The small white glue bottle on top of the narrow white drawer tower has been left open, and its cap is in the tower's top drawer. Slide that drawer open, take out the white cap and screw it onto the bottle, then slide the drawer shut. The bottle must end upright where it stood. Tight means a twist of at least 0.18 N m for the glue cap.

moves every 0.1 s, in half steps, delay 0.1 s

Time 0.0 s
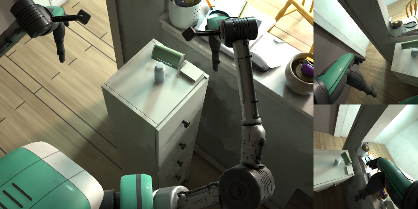C561 R537700403500600500492500600096t515488623i521606624m504606625r487607622l472604602e548693306 L440690403499600500508500400096t515512623i521394624m504394625r487393622l472396602e379693351

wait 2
Ri501500500r500489501l500498501
Ri502500500m501500500r500458494l502476507 L500500500
Ri502500500m502500500r502437467l506446496
Rr503449447l507439468
Rr502477457l505461455
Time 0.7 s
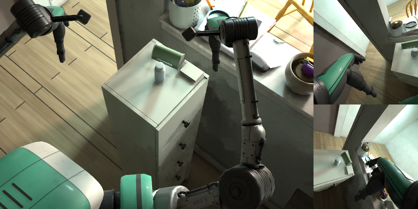C561 R537700403500600500492500600096t515488623i523605624m505606625r488562613l474577609e548693306 L440690403499600500508500400096t515512623i521394624m504394625r487393622l472396602e379693351

Rl501489465
Rr500500496l500500486
Ri501498501r500501495l500501493
R503512497502504505500t500506501i500491501m500494500
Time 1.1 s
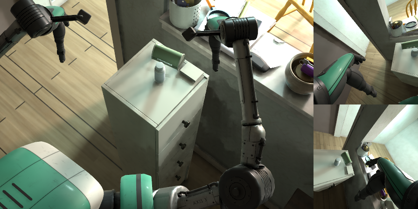C561 R537700403500600500492500600096t515488623i523606624m506606625r490539571l478538563e548693306 L440690403499600500508500400096t515512623i521394624m504394625r487393622l472396602e379693351

R508534490506508515500t500511501i500486501m500488500
R515562482508514526500t500511501i500488500m500488500
R519584477512518534500t500512500i500492500m500488500e559594450
R519596475512520538500t500506500m500495500e546590433
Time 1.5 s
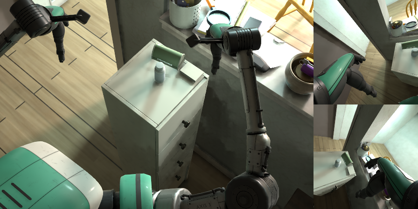C561 R538706401491599503498497600081t515498624i523592626m506596625r490540566l478539559e553700302 L440690403499600500507500400096t515512623i521394624m504394625r487393622l472396602e379693351

R515598474512518538500t500505500m500495500e526576424
R513596473512520540500t500510501i500495500m500495500r500500499
R514600471512520540500t500502500i500501500m501500500r501500500
R516606472512522540500t500511500i500496500m500495500r500500499l501501499
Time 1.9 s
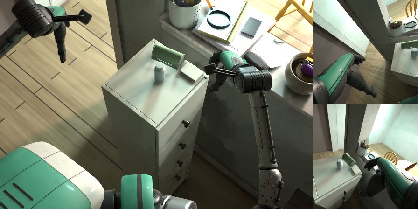C561 R541726397465593515513489598066t515506625i523587626m506588625r490540566l478539559e560716287 L440690403499600500507500400096t515512623i521394624m504394625r487393622l472396602e379693351

R519610470513522542500t500497500i500502500m500501500r500500501l501500500
R520610471513522542500t500496500
R521610469513522542500l500500501
R517612470511522542500
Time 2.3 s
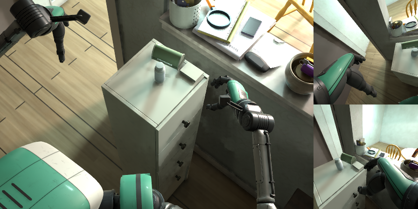C561 R543746392443576531532486594063t515509625i523587626m506587625r490540566l479539559e556726270 L440690403499600500507500400096t515512623i521394624m504394625r487393622l472396602e379693351

R515612469511522542500
R514610471511524542500r500500499
R514610471512524540500
R512612470512522540500
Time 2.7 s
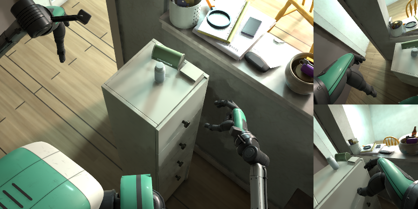C561 R546767386430554547550490586067t515506625i523588626m506588625r490540567l479539560e551740260 L440690403499600500507500400096t515512623i521394624m504394625r487393622l472396602e379693351

R507614475512520538500
R494612487510516533500
R471608511504510520500
R459596528501504509500
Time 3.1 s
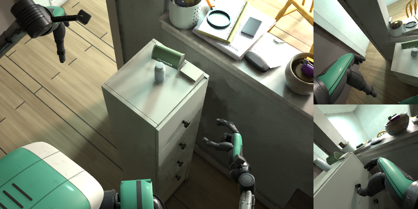C561 R547788382427529562564497577067t515506625i523588626m506588625r490540566l479539560e543762255 L440690403499600500507500400096t515512623i521394624m504394625r487393622l472396602e379693351

R462574531
R473548523
R488522511
hold
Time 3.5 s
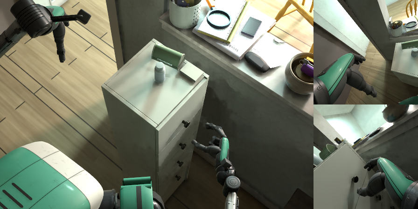C561 R540804388427525563565499576067t515506625i523588626m506588625r490540566l479539560e541774259 L440690404499600500508500400096t515512623i521394624m504394625r487393622l472396602e379693351

R501500498
hold
Rm500498500
R494500506t500504500i500497500m500495500
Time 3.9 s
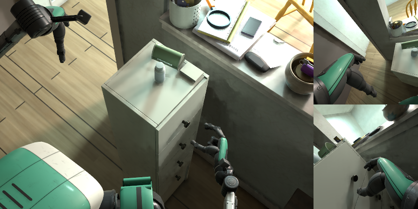C561 R540805388427526563565499576067t515506625i523588626m506588625r490540566l479539560e541775260 L440690403499600500507500400096t515512623i521394624m504394625r487393622l472396602e379693351

R487500513
R476502521i500497500m500495500
R469504529t500503500i500496500m500495500
R466504533498500499500t500504500m500495500
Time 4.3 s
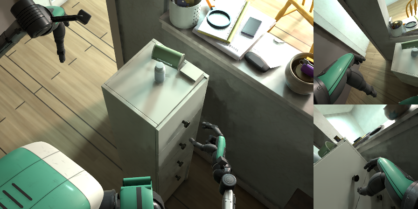C561 R537805391427526563565500576060t515509625i523585626m506583625r490540566l479539560e542775261 L440690403499600500508500400096t515512623i521394624m504394625r487393622l472396602e379693351

R466504533i500496500m500495500
R471504528t500504500i500496500m500495500
R475502523t500504500i500495500m500495500
R482500517t500504500i500495500m500495500e519490519
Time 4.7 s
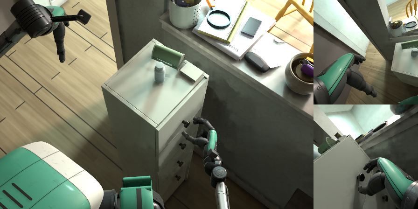C561 R531806397427526563565500576050t515513625i523580626m506576625r490540566l479539560e546775267 L440690403499600500508500400096t515512623i521394624m504394625r487393622l472396602e379693351

R488498511t500504500i500494500m500495500e522480516
R496500505t500504500i500494500m500495500e518482510
Rt500505500i500494500m500495500e507492504
Rt500505500i500494500m500495500
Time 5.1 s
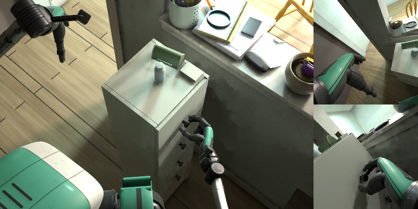C561 R528806400427526563565500576039t515518625i523573626m506570625r490540566l479539560e550773270 L440690403499600500508500400096t515512623i521394624m504394625r487393622l472396602e379693351

Rt500505500i500494500m500495500
Rt500505500i500493500m500495500
Rt500506500i500493500m500495500
Rt500506500i500493500m500500499
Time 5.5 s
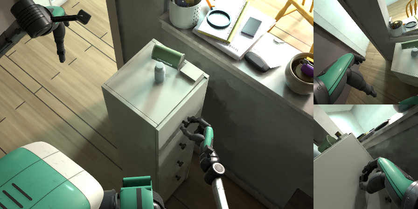C561 R528806400427526563565500576026t515524625i523566626m506565626r490540566l479539560e550772270 L440690403499600500508500400096t515512623i521394624m504394625r487393622l472396602e379693351

Rt499503499i500493499
Rt500510498i500495498m500494498l500500499
Rt501518494i499492496m500489496r500500497l500500497
Rt502521493i498491496m500488496l501500497
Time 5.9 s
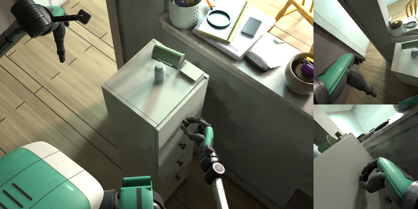C561 R528806400427526563565500576021t515527625i524561626m506564625r490540566l479539559e550772270 L440690403499600500508500400096t515512623i521394624m504394625r487393622l472396602e379693351

Ri498490497m500488496r500500497
Rt502523493i498489497m499487495r500500497l501501498
R506498494t502524492i498489496m499486495l501500498
R518500483t502521493i498490496m499488495r500500497l500500498
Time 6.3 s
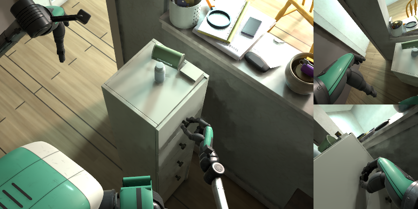C561 R528806400427527563565500576018t516528624i524560625m506563625r490540562l479539556e550772270 L440690403499600500508500400096t515512623i521394624m504394625r487393622l472396602e379693351

R534500469t502524492i498489496m500487495r500500497l500500498e484496471
R552500454t503527490i498488496m500486494l500500498e474498459
R564500444t503528489i498487495m500485493r500501497l500501498e467500455
R569500439499500502500i497487495l500501498e468498457
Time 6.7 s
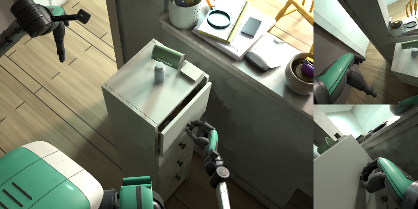C561 R534806395427527563565500576018t516528624i524560625m506563625r490540559l479540553e547772266 L440690404499600500508500400096t515512623i521394624m504394625r487393622l472396602e379693351

R569500439t502528490
R569500441t502525491i497489496m499486494r499501499l500501499
R569500441t502527490i498488495m499485493e486484474
R569500441r500502499e496476482
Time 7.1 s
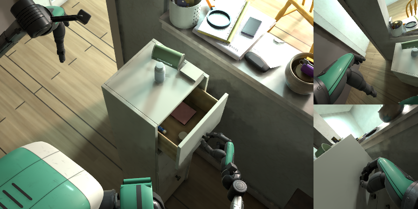C561 R547806383427527563565500576017t516529624i524559625m506563625r490541557l478541551e542771258 L440690403499600500508500400096t515512623i521394624m504394625r487393622l472396602e379693351

R566500444e501472485
R556500454t502525490i498490497m500489495e501478490
R543500466e502486494
R531500477e503488497
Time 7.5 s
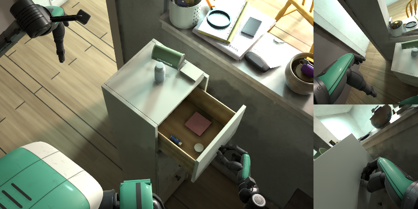C561 R559806372427526563565500576010t516532623i524556624m505559624r490543556l478541551e541766255 L440690403499600500507500400096t515512623i521394624m504394625r487393622l472396602e379693351

R520500484
R511500493
hold
hold
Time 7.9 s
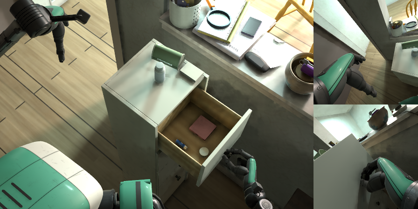C561 R563806370427526563565500576010t516532623i524556624m505558625r490543556l478541551e541765255 L440690404499600500508500400096t515512623i521394624m504394625r487393622l472396602e379693351

hold
R503500499500500500500 L503498497
Rt501525490
hold
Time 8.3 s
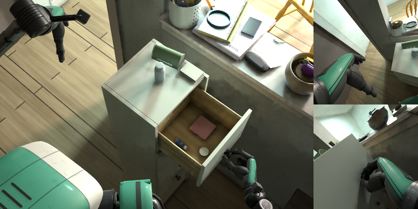C561 R563806370426526563565500576009t516532623i524556624m505557625r490543556l478541551e541765255 L440690404499600500508500400096t515512623i521394624m504394625r487393622l472396602e379693351

hold
R501500498500500500500
hold
hold
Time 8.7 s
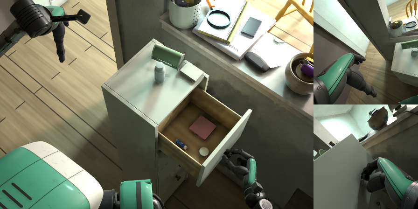C561 R563806370426526563565500576010t516532623i523556624m505558625r490543556l478541551e541765255 L440690403499600500507500400096t515512623i521394624m504394625r487393622l472396602e379693351

hold
R501500498500500500500t500524490
hold
hold
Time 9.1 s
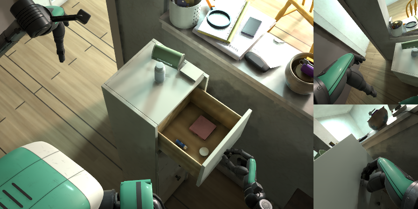C561 R563806369426525563565500576009t516533623i523556624m505558625r490543556l478541551e541765255 L440690403499600500508500400096t515512623i521394624m504394625r487393622l472396602e379693351

hold
Rt500522492i498491497 L508508503500500494500t500499500i500501500m500501500r500501500l500501500
Rt500510497i499496499m500495498 L515516505500500487500t500494501i500506501m500507500r500507500l500505503e484508505
R500500500t500499500i501500500m500501500 L522526510503500480500t500489501i500511501m500512500r500512500l500508504
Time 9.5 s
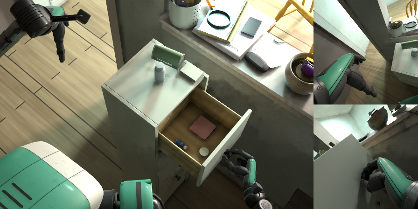C561 R563806369426525563565500576009t516533623i523557624m505558625r490543556l478541551e541765255 L440691404501600500508500400096t515512623i521395624m504394625r487393622l472396602e378693352

Rt500499500i500501500 L523530512503500473500t500485501i500514501m500512500r500512500
Rt500499500i500502500m500503500 L527536513501500471500t500487500i500512500m500512500r500512500l501507503
R503496497499500497500t500499500i499502500m500502500 L526536515501500471500t500495500i500502500m500501500r500506500l501506502
R520482486493498489500t500497500i500504500m500504500 L528536516502500469500t501482500i500509500m500506500r500505500l500506503
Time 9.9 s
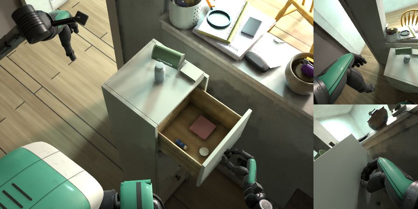C561 R563806369426525563565500576013t516530624i524558624m505560625r490543556l478541551e541765255 L446697406517599501507500400072t515496624i521410626m504408625r488408622l472404607e373698355

R541464474489496482500t499489500i500512500m500512500r500500503l500499501e508458490 L528536516502500469500t500498500i500502500m500504500
R547438474483492471500t499483500i500520500m501516498r500499504l500498505e512436489 L528536516503500472500t500487499i500506500l500502501
R539418486478488461500t499486500m501516499r500498507l500499504 L530536512503500472500t499507500i500498500m500501500
R524406504474486453500t500493500i500509500m501509500r499499504l500499503 L527536513501500471500
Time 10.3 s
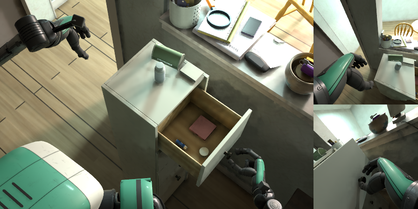C561 R569800365429538559563498578036t515520624i524571625m505572625r490542558l478540553e543758253 L453704410537593503507500400058t516487624i521415626m504413625r488412622l472410609e368706359

R515406518472486452500m500502500r499501503l501500502e521392513 L526538517501500471500
R511406523472486452500i500500501r500500502e514404520 L525540519501500471500e475544512
R511406523473486450500r500500502l501500502 L528540518501500471500e478540509
R512406521474486451500l500500502 L528538516502500469500e480544510
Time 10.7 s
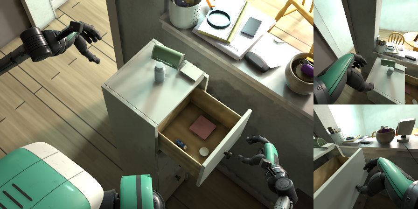C561 R573783367442570541554495584052t515513624i524580625m506581625r490542563l479540557e547736255 L459712413555584504507500400064t515493625i521414626m504413625r488412622l472411609e363715362

R507408522474484453500r500499501 L529538514504500470500
R498414525472484452500r500499501l500500502 L526540515503498472500
R486424529473486450500e500438536 L528540518501498471500
R465442535473486450500r500500501e504460533 L528540518501500471500
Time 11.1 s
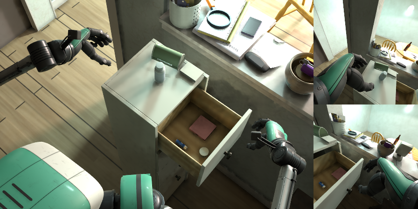C561 R576766370467592520542496590052t515513624i524580626m506580625r490541565l478539559e547717262 L466719416570571505507500400065t515493625i521414626m504413625r488412622l472411609e360724364

R443462538474486451500r500500501e511474536 L528540516501500471500
R418486542474486453500e521484545 L529540514503500472500
R405502544475486456500e526484560 L531538515504500470500
R409528539478488461500e524480567 L530542517501500471500
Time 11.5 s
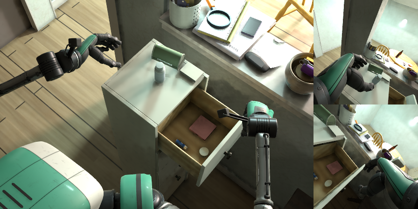C561 R566758377499600499533501594052t515513624i524580626m506580625r490540566l479539560e549710270 L472726419583555506507500400065t515493625i521414626m504413625r488412622l472411609e359734366

R421550528483490469500 L530542517501500471500
R440576513488494479500 L528544516503500473500
R460594499494496487500 L530546512502500475500
R474610489 L531550508502500482500
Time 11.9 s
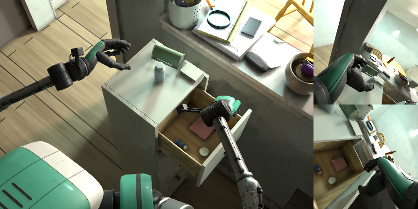C561 R551767382523597487527507596052t515513624i524580626m506580625r490540566l479539560e553707282 L478734422592538506507500400065t515493625i521414626m504413625r488412622l472411609e360747366

R482616483 L532556507500500487500
R486604485 L530560504e522544497
R489584488 L527562503501498496500e520538496
R492558491 L523552501501498498500
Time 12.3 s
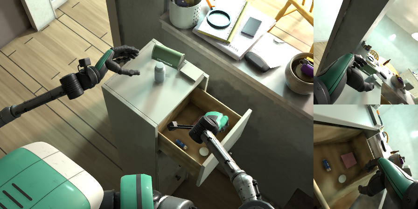C561 R547789379525596486527507596052t515513624i524580626m506580625r490540566l479539560e556708288 L485745424596528506507500400065t515493625i521414626m504413625r488412622l472411609e364757366

R496538494 L515540501
R497518497 L506518500
hold
L500498500
